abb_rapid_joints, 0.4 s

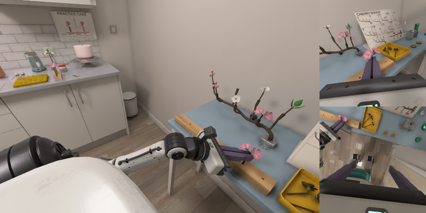R joints 154 37 -105 101 -35 105 -115, 299 -160 347, 0 0 -100, 0 -100 0, 128. L joints 9 30 -21 127 32 -46 2, 526 81 74, 77 -57 -28, -60 -80 -2, 3. Torso joints 306. Base. Camera 128 68 445, 55 64 -54, 76 -65 0
T_ROB_R: MoveAbsJ [154.4,37.0,-105.4,101.2,-35.5,105.2,-115.4], vmax, fine, tool0;
T_ROB_R: g_MoveTo 128.0;
T_ROB_L: MoveAbsJ [9.0,29.8,-21.2,127.2,32.3,-45.9,2.4], vmax, fine, tool0;
T_ROB_L: g_MoveTo 3.3;
Set_torso [305.7];
Set_base [0.0,0.0,0.0];

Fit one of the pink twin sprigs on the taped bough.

T_ROB_R: MoveAbsJ [154.4,37.1,-105.4,101.3,-35.5,105.1,-115.4], vmax, fine, tool0;
T_ROB_L: MoveAbsJ [20.3,33.3,-17.5,124.1,46.2,-51.5,1.7], vmax, fine, tool0;
T_ROB_L: g_MoveTo 0.4;
Set_torso [306.5];
Set_base [-0.1,0.0,0.0];
